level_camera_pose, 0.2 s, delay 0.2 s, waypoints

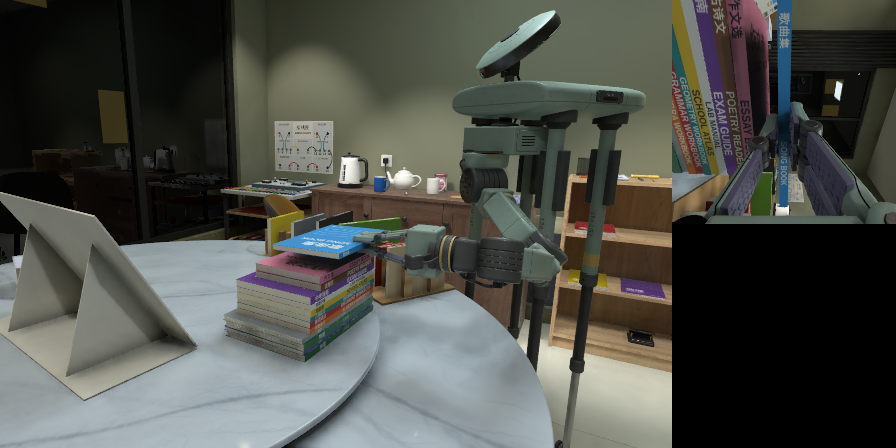R 59 205 791, -85 3 53, -3 -100 1, 10. Base. Camera 379, 0 21 98, 100 -1 0
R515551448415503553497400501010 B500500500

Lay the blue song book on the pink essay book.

R512559444415500553500400500021 B500501500
